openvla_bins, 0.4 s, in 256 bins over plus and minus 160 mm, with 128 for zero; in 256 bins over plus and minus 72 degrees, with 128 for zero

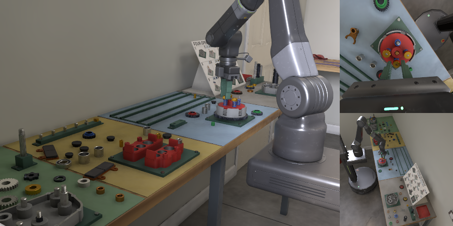R 220 -71 1483, -3 96 27, 36 27 -90, 26. Base. Camera 1283, 3 -96 -27

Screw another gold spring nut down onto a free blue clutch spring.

128 127 128 131 40 103 60 128 128 128
